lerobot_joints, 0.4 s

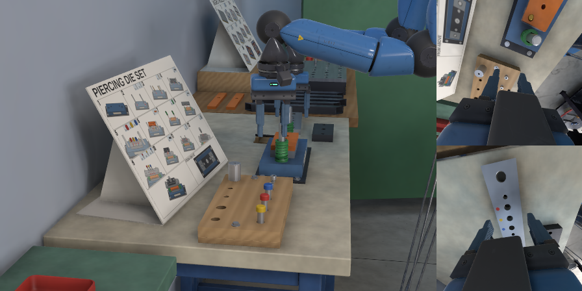R joints 26 7 84 0 -92 70, 439 -388 40, -1 0 -100, -100 10 1, 76. L joints -7 15 91 0 -105 -80, 520 160 132, 0 1 -100, -100 -5 0, 42. Torso joints 835. Base. Camera 579 1573 513, 4 -96 -28, -100 -4 -1
{"right_j1.pos": 25.7, "right_j2.pos": 7.0, "right_j3.pos": 84.3, "right_j4.pos": 0.0, "right_j5.pos": -91.6, "right_j6.pos": 69.9, "right_grip.pos": 81, "left_j1.pos": -7.5, "left_j2.pos": 14.6, "left_j3.pos": 90.7, "left_j4.pos": -0.4, "left_j5.pos": -105.2, "left_j6.pos": -80.1, "left_grip.pos": 44, "t1.pos": 835.2, "forward.pos": 0.0, "left.pos": 0.0, "turn_left.pos": 0.0}

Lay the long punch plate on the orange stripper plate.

{"right_j1.pos": 25.7, "right_j2.pos": 7.1, "right_j3.pos": 83.1, "right_j4.pos": -0.1, "right_j5.pos": -90.4, "right_j6.pos": 69.9, "right_grip.pos": 81, "left_j1.pos": -7.4, "left_j2.pos": 14.6, "left_j3.pos": 90.6, "left_j4.pos": -0.4, "left_j5.pos": -105.1, "left_j6.pos": -80.1, "left_grip.pos": 44, "t1.pos": 835.1, "forward.pos": -0.1, "left.pos": 0.0, "turn_left.pos": 0.0}
